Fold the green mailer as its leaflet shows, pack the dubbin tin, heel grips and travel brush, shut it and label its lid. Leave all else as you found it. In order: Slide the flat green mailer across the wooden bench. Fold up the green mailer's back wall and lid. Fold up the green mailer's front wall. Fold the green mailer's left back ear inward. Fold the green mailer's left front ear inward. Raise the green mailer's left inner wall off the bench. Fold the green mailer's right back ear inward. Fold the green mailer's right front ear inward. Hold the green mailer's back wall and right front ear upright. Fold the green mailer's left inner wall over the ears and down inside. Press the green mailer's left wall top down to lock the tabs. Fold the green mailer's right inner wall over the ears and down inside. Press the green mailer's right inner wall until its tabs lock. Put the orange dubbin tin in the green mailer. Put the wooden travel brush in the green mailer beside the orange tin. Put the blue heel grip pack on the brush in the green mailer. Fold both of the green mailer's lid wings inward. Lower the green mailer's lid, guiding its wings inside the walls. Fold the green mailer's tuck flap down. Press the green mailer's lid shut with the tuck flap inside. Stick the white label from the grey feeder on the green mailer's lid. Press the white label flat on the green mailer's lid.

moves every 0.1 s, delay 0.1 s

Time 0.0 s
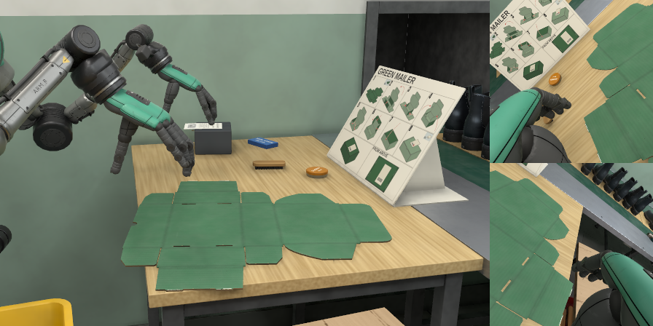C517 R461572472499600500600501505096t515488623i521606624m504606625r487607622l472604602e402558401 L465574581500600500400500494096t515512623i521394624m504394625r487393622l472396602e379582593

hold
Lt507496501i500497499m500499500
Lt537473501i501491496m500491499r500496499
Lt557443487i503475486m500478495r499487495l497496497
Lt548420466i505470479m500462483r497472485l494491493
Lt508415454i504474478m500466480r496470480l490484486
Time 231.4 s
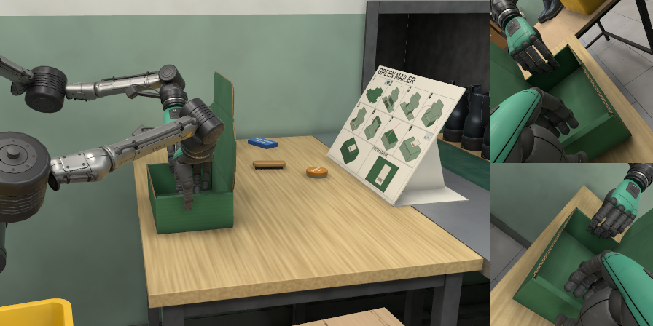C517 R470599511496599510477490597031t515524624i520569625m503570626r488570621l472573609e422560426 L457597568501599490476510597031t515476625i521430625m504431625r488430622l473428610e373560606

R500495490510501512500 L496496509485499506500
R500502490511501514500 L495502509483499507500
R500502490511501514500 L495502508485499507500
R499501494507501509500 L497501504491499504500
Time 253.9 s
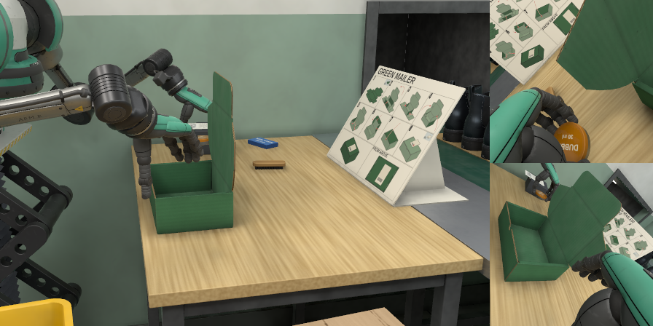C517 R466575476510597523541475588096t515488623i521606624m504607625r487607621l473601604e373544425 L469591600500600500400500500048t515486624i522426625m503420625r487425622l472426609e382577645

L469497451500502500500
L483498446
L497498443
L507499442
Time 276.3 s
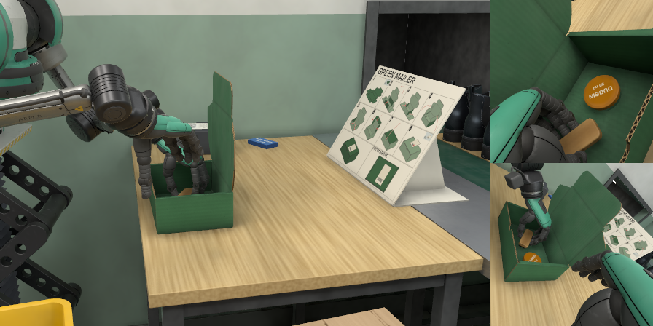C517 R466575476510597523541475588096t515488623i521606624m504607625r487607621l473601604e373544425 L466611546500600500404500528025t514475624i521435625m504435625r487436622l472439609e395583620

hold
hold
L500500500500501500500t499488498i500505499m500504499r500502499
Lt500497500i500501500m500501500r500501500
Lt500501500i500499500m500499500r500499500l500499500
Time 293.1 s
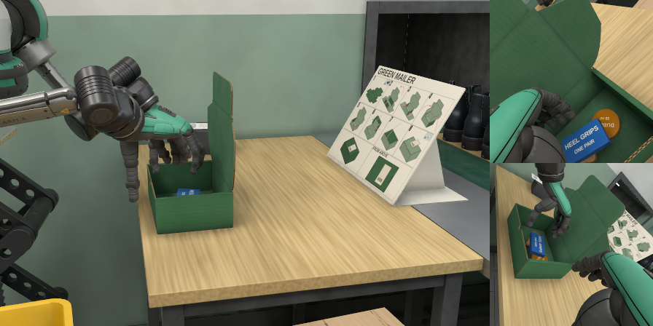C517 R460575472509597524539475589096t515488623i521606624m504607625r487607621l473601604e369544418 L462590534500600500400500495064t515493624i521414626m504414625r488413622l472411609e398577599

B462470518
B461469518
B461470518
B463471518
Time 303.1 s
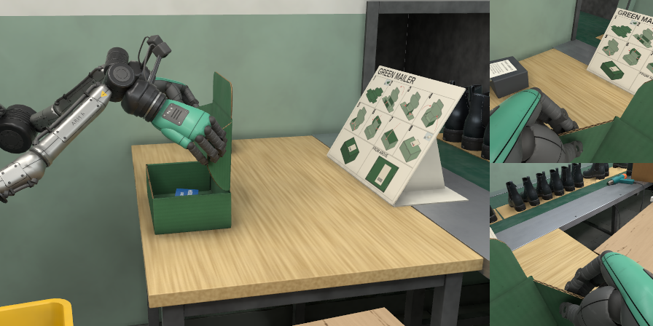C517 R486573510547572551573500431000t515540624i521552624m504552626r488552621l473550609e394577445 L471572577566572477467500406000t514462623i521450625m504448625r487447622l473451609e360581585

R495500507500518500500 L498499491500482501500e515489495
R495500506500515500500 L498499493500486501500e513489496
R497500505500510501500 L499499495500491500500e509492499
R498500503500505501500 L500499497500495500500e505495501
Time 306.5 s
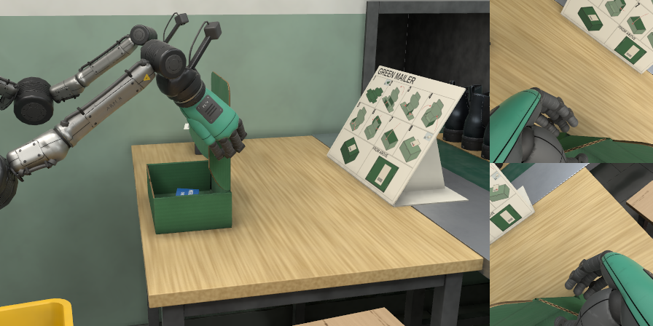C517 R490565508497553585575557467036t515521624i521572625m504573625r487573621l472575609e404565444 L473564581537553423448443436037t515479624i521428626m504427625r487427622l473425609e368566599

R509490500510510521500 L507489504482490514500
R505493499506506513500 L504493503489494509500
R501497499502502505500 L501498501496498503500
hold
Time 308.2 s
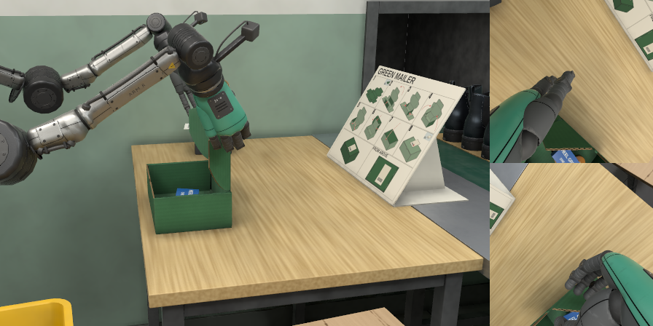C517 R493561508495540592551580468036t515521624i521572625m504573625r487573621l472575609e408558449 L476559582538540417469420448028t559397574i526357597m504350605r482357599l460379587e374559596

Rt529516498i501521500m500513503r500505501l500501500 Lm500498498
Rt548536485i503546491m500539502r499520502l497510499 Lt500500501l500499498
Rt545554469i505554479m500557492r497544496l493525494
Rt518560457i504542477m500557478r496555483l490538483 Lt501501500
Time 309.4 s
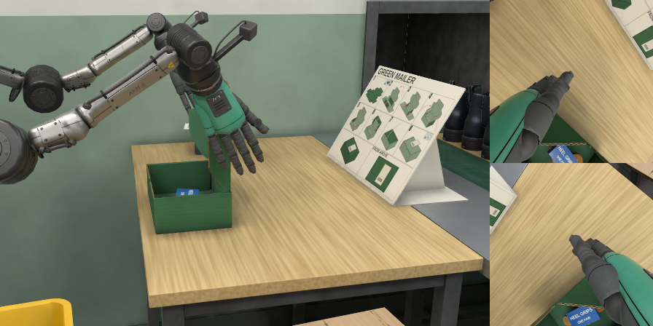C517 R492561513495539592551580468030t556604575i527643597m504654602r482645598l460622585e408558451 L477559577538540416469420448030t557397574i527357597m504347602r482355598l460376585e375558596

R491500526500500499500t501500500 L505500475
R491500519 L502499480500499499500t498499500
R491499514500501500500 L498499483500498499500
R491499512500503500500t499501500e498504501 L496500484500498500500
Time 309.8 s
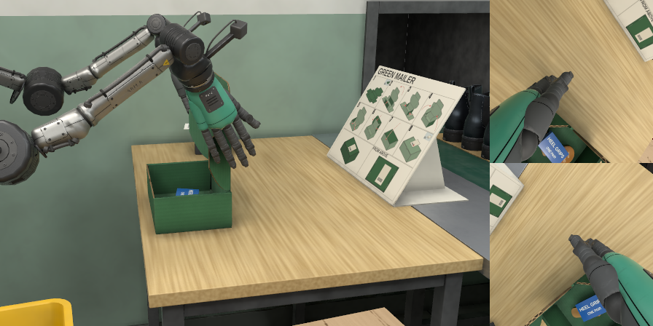C517 R488561523496540592551580468030t557603575i527643597m504654602r482645598l460622585e408560456 L479559568538539417469420448030t556396574i527357597m504347602r482355598l460376585e377559591

R492499512500503500500l500499501e498504501 L497500484500497500500t499500500l499500500
R493500513500503500500t500500499l500499501e498504503 L499499484500497500500e499502502
R494499513t499500500e499503504 L500500485500497500500e499499504
R496499513501502500500e500500502 L502499487t501500500e501499501
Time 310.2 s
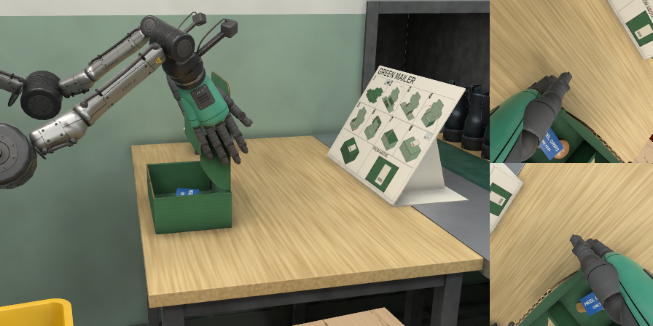C517 R485561528500540592550580465030t556604574i527643597m504654602r482645598l460623585e407562457 L478559561542540418471421446029t555396574i527357597m504347602r482355598l460376584e376561590

R497499511e501498500 L502499488500498500500
R498500509500501500500r500499501e501497499 L502500490l501501500
R498500507500501500500r500498501l500499502e501498500 L502499492l501501501
Lt501500500r500499499
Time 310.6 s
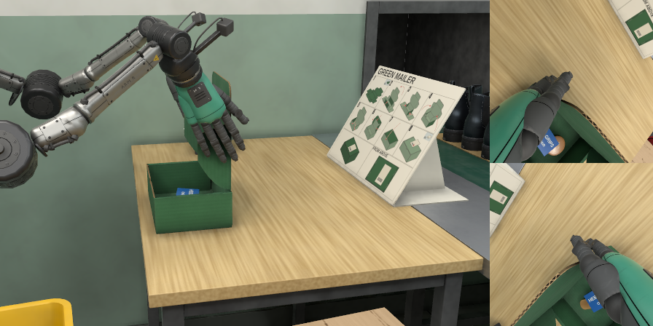C517 R484561532502540591549579464030t555604574i527643597m504654601r482647595l460623584e407561457 L479559557544541420473421445029t556396574i527357597m504347602r483353596l460377585e376561590

Rr500497503 Ll500501499
Rm500499501r500498502l500500501 Lt499500500r500501501l500500499
Rr500496505 Ll500500498
Rm500498502l499500500 Lm500501501l500499497
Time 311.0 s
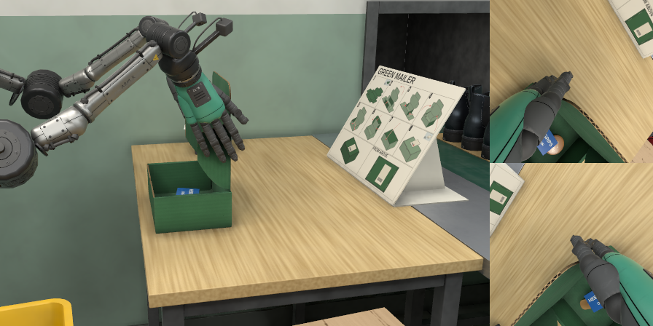C517 R484561532502541591549579464030t555604574i527643597m504654601r482647594l460623585e407561457 L479559556544541420473421445030t556396574i527357597m504346601r482353595l460378587e377561589

Rr500495506l500498502 Lr500502502l500498496
R494501500502500496500r500497504 L495501498500500495500t499500500r500503503l500497495
R487503498504500490500r500497504l500499501 L487503496501500489500m500501502r500504504l500497494
R481505496505500486500r500496505l500501499 L481504495502500485500r500505505l500497493
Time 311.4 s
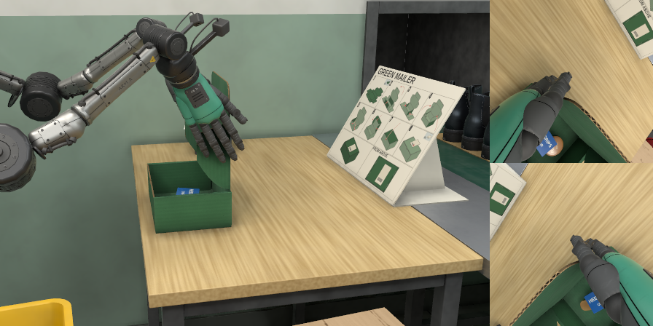C517 R483561532504540592553577464029t555604574i527643597m504653602r482646596l460622586e407562456 L478560556546540420469423444029t555396574i527357597m505346601r482353595l460377585e376562590

R480506496505500485500 L480505494502500485500t501500501r499504504l499497493
R480508496505499485500m500499501r500496505l500501499 L481507493502501485500m499501501l499500498
R480509496506499485500r500495505 L480509493502501484500m499500500r500507507l500502504
R479511496506499485500 L480511493502501483500m499501501r500507508
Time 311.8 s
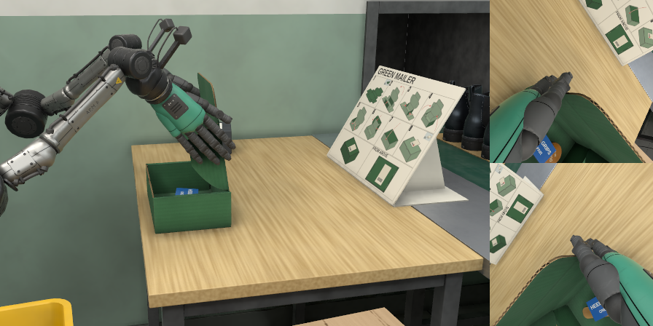C517 R475564530512533594569565468029t555604574i527643597m505653602r483646596l460623585e398574447 L470562555554533422454435440030t556396575i527357597m505346601r482353594l460374580e364574593

R479513497506499485500r499495506l500500499 L480513493502501484500r499508509l501503504
R480514496505498484500r498495506 L480514494502502484500r499508509
R480516496504497484500l500499500e468516477 L480516494503504484500m499501501r498505506
R481517495501492485500m498499501r497495505l500500501 L480517495506508486500r497506506
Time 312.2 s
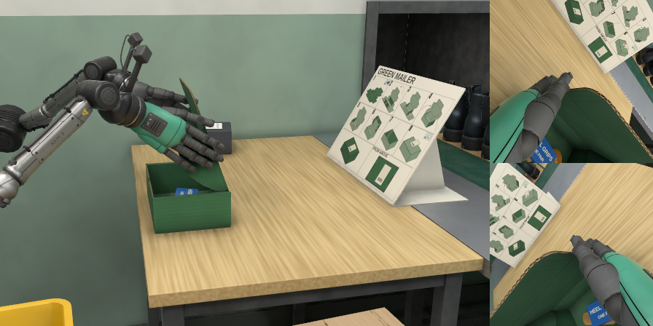C517 R467568528517525595583548472029t555604574i527643597m506653602r484646597l460623584e385584439 L462566553559525424439452437030t556396575i527357597m505346602r484355597l461378585e350584596

R482518493497487486500r497495505 L481518497509513489500m499501501r497506507l500500501
R483519492493484487500r497495505 L482520499511516491500r497506507
R485521491491483487500m498499502 L482521501513518492500l499500500
R487521490490483487500t501500500 L483521502515518493500r497504505e485481532
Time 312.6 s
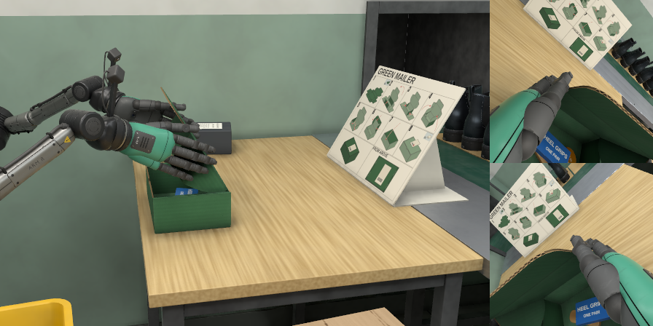C517 R459575525506530595595527486030t555604574i527643597m505654601r483644598l460623585e377584427 L454573552550529418422473443029t556396574i527357597m504347602r483356598l461378586e337585602

R488522490489484487500 L485522502516517494500t499500500e489479530
R490521490488484487500t499500500m498499501 L487522503517516494500
R492520490487484488500t498500501m498500500 L489521504517516495500r500503502
R495518491486485489500m498499501r500501499 L491518505518515497500t500501502r501499498
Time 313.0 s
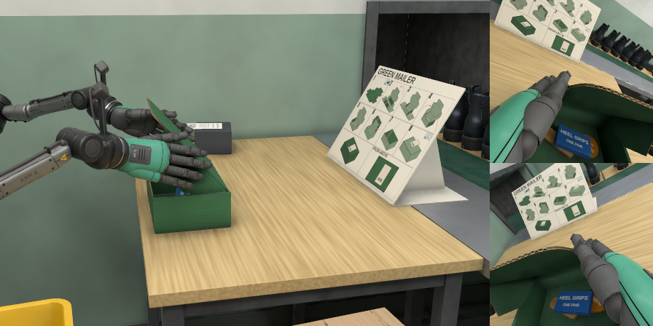C517 R454583520493545589600506504029t556605573i527643597m505654601r481641602l460623585e377577415 L447582555536545418410495458028t555395572i527357597m505346602r480359603l460378585e331577614

R497515492485486489500t498500502r501504496 L494515505519515498500t499501503r502496495
R499511494483486490500t498499503 L497511504520515499500t501502503m499502502r502495495
R500508496482486491500t500498503m499498502 L498508503520514500500t503503504
R500505498481486493500t504497504m500498502r501501499 L498505502520514502500t506504504
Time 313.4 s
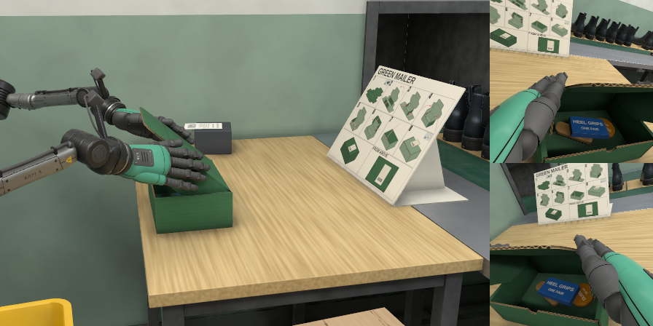C517 R454588515487564576597493523027t550607573i527643597m503654602r482644598l460623585e380569409 L444587558523564427403507475026t549393572i527357597m504347602r482355598l460378585e332569621

R499504500481486494500t505496504m501499501 L499503499520514503500
R499501503480486494500t509495504 L501501497521514504500t509505504
R498500505479486495500t510495504m501501499 L501500495521514505500t512506504m500499499
R502498500484490496500t508496501 L502498501516510504500r500499499
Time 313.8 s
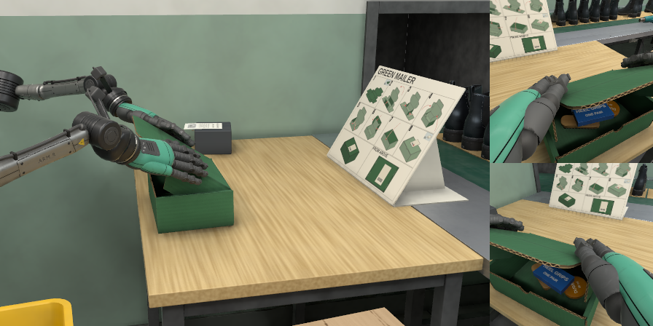C517 R454590513482581556591492541029t552604576i526643597m504653603r482645597l460623585e386564410 L444588560509581443400508494029t554396576i526357597m504348603r482355598l460377585e338564623

Rt507497500 Lt504501499r500500499
Lt506502498r500501500
Rt502500500 Lt504501499
Rt500501499 Lt500500499
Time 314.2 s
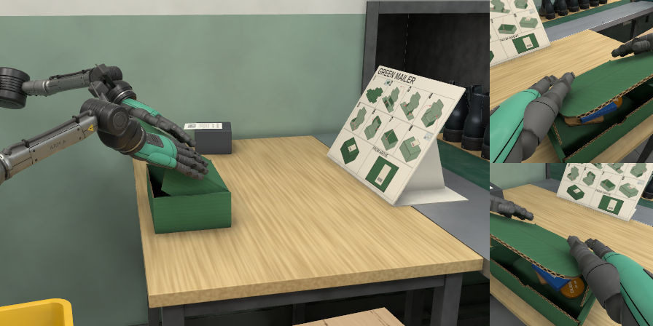C517 R454590513480586546588495547032t559601577i526643597m504653602r482645597l460623585e390563413 L444588560504587450400505501031t559398575i526357597m504347602r482356597l460377585e343562622

Rt501501498
Rt501501498 Lt497498499
R500501500t499501499 Lt496498499
Rt496502500
Lt498499500
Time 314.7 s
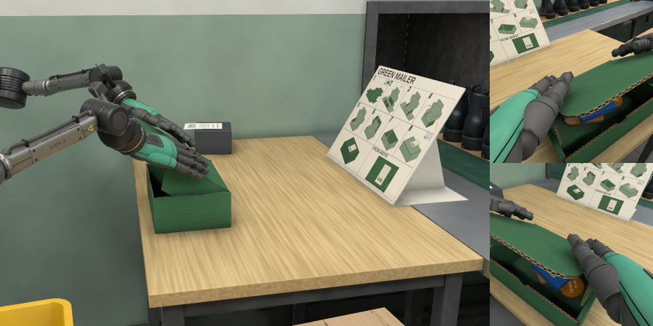C517 R454590513480587546588495547031t559602574i526643597m504653602r482645597l460623585e390563413 L444588560504587451400505501029t556396574i526357597m504347602r482356597l460377585e343562622

hold
Rt498501500
Rt500500499 L503500500501501500500
L512500497502505502500
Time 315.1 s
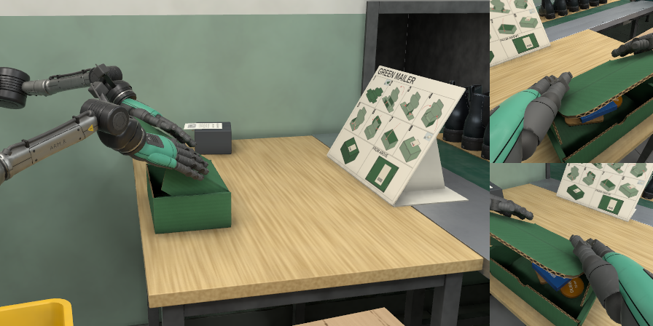C517 R454590513480587546588495547029t556604575i526643597m504653602r482645597l460623585e390563413 L444588560504587451400505502029t555396574i526357597m504347602r482356597l460377585e343562622

Rt499500500 L521503494503508504500
L529510492503511506500
L532517491504512507500
Rt499501500 L533519491505513506500
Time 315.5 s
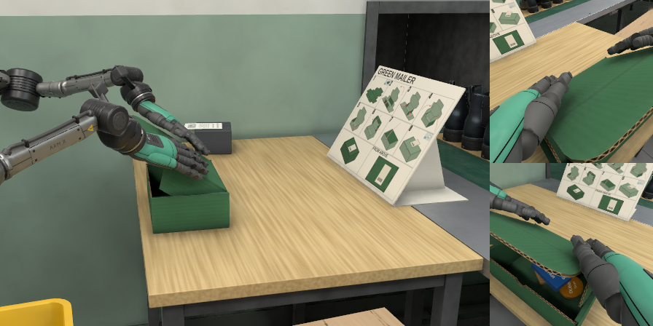C517 R454590513480587546588495547029t555604574i526643597m504653602r482645597l460623585e390563413 L453591558491588454401498515029t555396574i526357597m504347602r482356597l460377585e353562616

R498495501499500499500t499501500 L532519491505512506500
R493482504497500497500t501500500 L529519492504511506500
R485473509495501493500 L523518493503509504500
R474474515492501489500 L513516497
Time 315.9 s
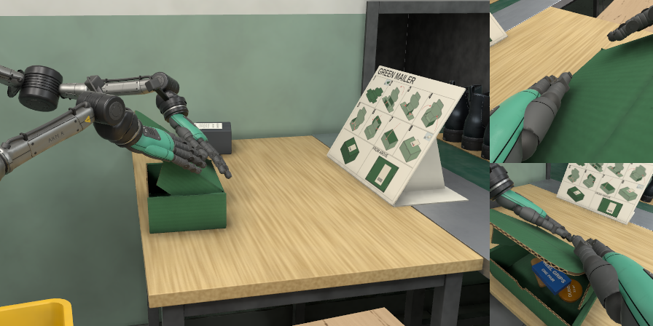C517 R453585514483588544588493547029t555604574i526643597m504653602r482645597l460623585e391562413 L465600554475589462406487532029t555396574i526357597m504347602r482356597l460377585e371559601

R466481520490501486500t501499500 L504513500501501500500
R463484523489502485500
R464485523489502484500t500500499e513502519
R465485522489501484500t499500500 L500501500
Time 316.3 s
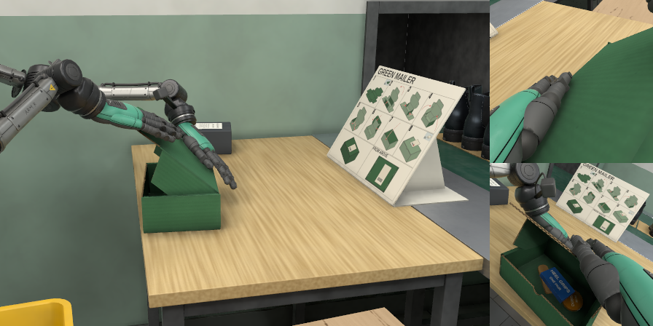C517 R439577522503595531587482547030t556604574i526643597m504654602r482645597l460623585e393562416 L467604554473589464407486534029t555396574i526357597m504347602r482356597l460377585e376558595

R469487518490501486500t500501500
R482493511494501492500
R494498504 Lt501500500
hold
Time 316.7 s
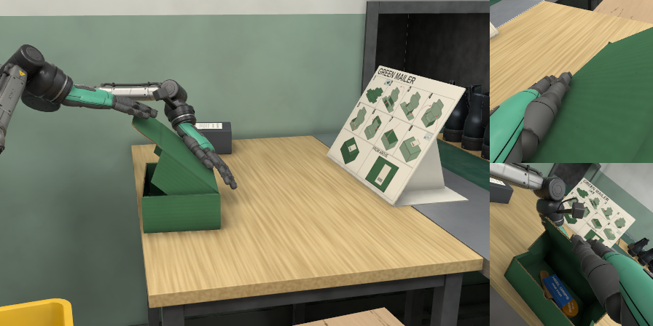C517 R430573527519596520584474548029t556604574i526643597m504654602r483645597l460623585e399563425 L467604554474589464407486534029t555396574i526357597m504347602r482356597l460377585e376558595

Lt501501500
L499500500
R500499500 L497500500t498499500
L495500499
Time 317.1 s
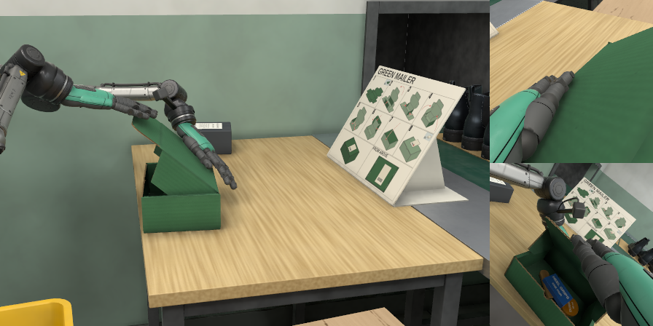C517 R430573527519596520584474548029t556604574i526643597m504654602r482645597l460623585e399563426 L467604554474589464407486534030t558397574i526357597m504347602r482356597l460377585e376558595

Lt499500500
hold
L500500500t499501500
hold
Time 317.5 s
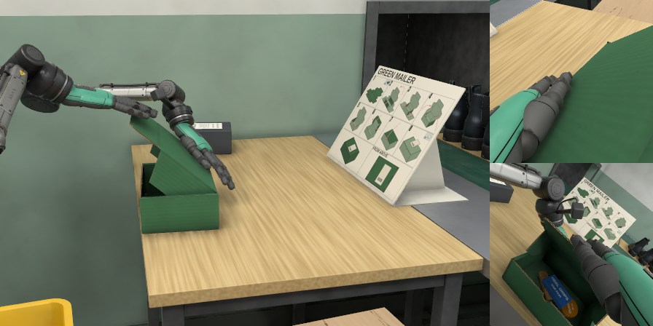C517 R430573527519596520584474548029t556604574i526643597m504654602r482645597l460623585e399563426 L466604554474589464407486534029t556396574i526357597m504347602r482356597l460377585e375559596

Lt502501500
Lt505502500
L498499500t500499500
L496500499t497498500
L496500499
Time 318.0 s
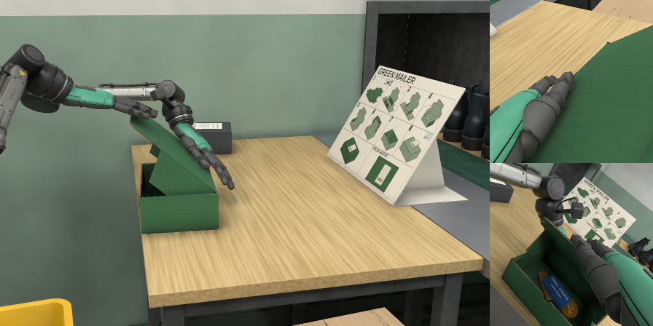C517 R430573527519596520584474548029t556604574i526643597m504654602r482645597l460623585e399563426 L466604554474589464407486534030t557397574i526357597m504347602r482356597l460377585e375559596

hold
R500500500
L499501500
hold
Lt500500501
R496507504500503499500
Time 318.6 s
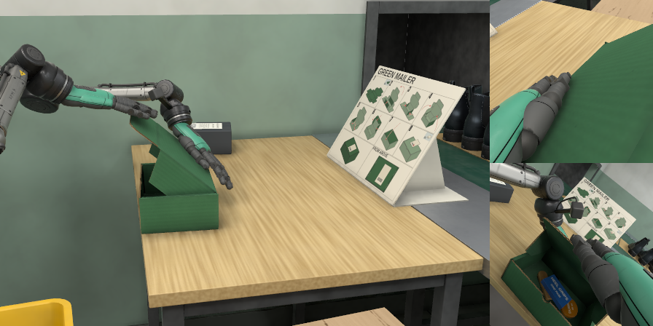C517 R430573527519596520584474548029t556604574i526643597m504654602r482645597l460623585e399563426 L465604553473589464407486534029t554396574i526357597m504347602r482356597l460377585e374559597

R492517509501507497500 Lt501500501
R487529508502507492500
R484537502502504486500l501498502 Lt498499500
R483543498503501482500l501498502e476518485 L499499500500501500500t500499500
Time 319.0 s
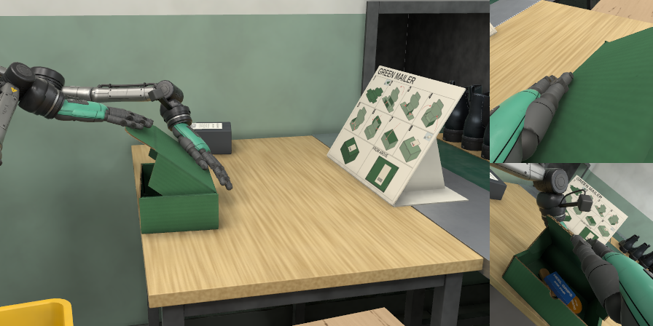C517 R426582530528594519585466541029t556604574i526643597m504654602r482645597l460623585e397567428 L465604554473589464407486534030t557397575i526357597m504347602r482356597l460377585e374559597

R484545497503500481500l500499500e475516485 L498498499500503500500t494498500
R487547498503500481500l500501498e475516489 L498498499500505500500t499500500
R490548499503500481500e477516494 L498499499500506500500t502500500
R494552499503500481500e479516499 L498501500
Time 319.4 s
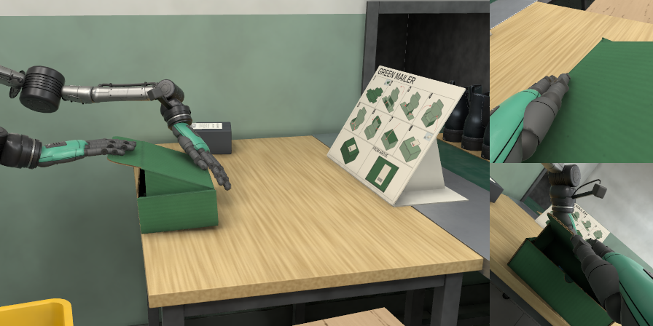C517 R421600529553582523572442538029t556604574i526644596m504654602r483645597l460623585e387575423 L464604553472589465409486539028t553395575i526357597m504347602r482356597l460377585e374559596

R498554500503500482500e483517506 L499503500
R498539500502499487500 L499503500t502501500
R498518500500499494500i501499501 Lt501500500
Lt499500500
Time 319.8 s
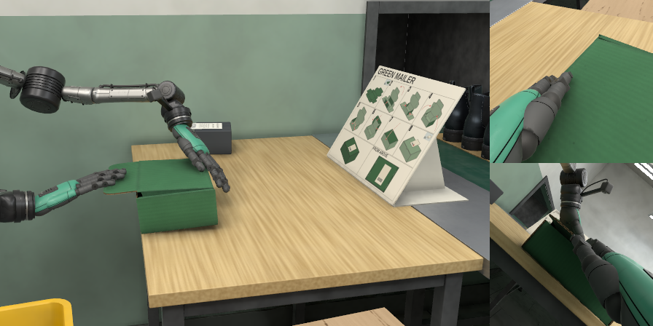C517 R421617529569567526558427536029t556604574i526644596m504654602r483645597l460623584e380581424 L464605553471589466410486540029t556396574i526357596m504347602r482356597l460377585e374559596

Lt499500500
Ri501499502 Lt498499500
Lt500500501
R501502500500500499500l500500501 L500501500t499500500
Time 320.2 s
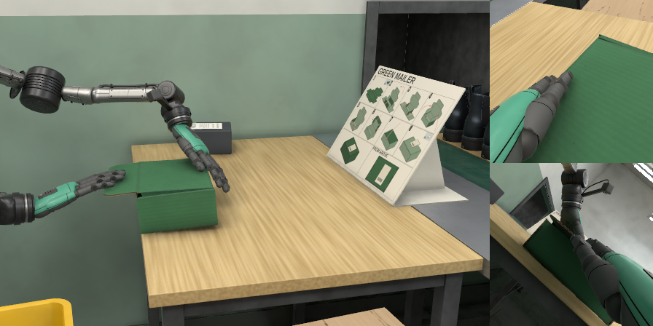C517 R421618529569567526557427537030t556604574i527644596m504654602r483645597l460623584e380581425 L464605553471589466410486540029t556396574i526357596m504347602r482356597l460377585e374559596

R502508499501500495500i501500500 L501502500t499500500i501500501
R503514499501500492500i500499501 L502503500
R506517500501500490500 L502503500
R510519501501500488500i500499501l500501499 L501504501t501500500i500501501
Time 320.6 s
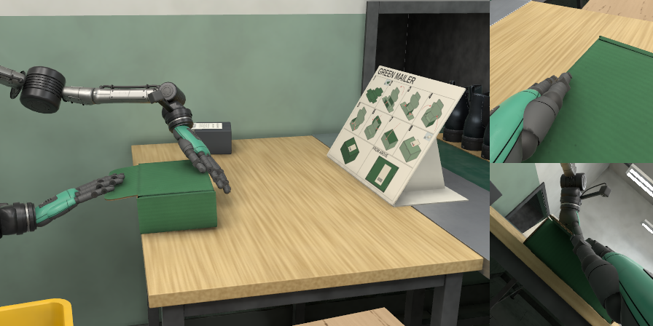C517 R422621529575561527551422536030t556604574i527645596m504654602r483645597l460624584e379583426 L464606553471589466410486540030t555396574i527356596m504347602r482356597l460377585e375559595

R515521500501498486500
R519522500501497484500 L500502500
R522520501501498483500i500497504l500499501 Li500501501
R523516503502499483500i500496504l499498502 Li500500499
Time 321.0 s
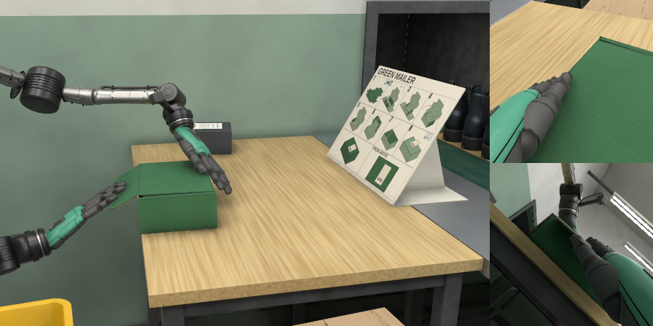C517 R429628529586542530531412535031t556604574i527646594m504655600r482646596l460625583e379585432 L465606554471589466409486540029t556396574i527357598m504347602r482356597l460377585e375559595

R523512503502500484500m501497503l499498502
R522509503502500485500i500496504r500498502l500498502 Li500499498
R520506502502500487500i500495505m501497503r500498503l500499500 Li500499498
R519504502501500489500m501497504r500497503l500498501 Li501499497
